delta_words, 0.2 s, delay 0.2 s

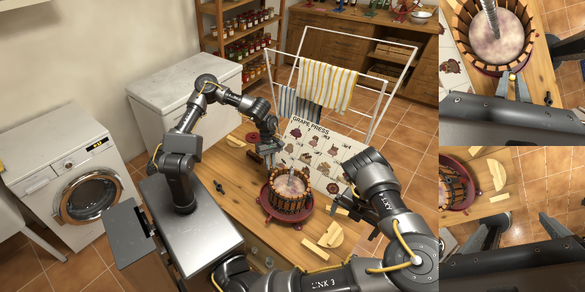R 365 724 401, 0 100 0, 70 0 -71, 110. L 178 842 761, 10 93 -34, -96 0 -28, 14. Base. Camera 1825, -4 68 73, 100 6 0

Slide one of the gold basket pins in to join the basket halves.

R right 0 L left 1 down 14 away 1 tipaway 0 close 4 B500500500
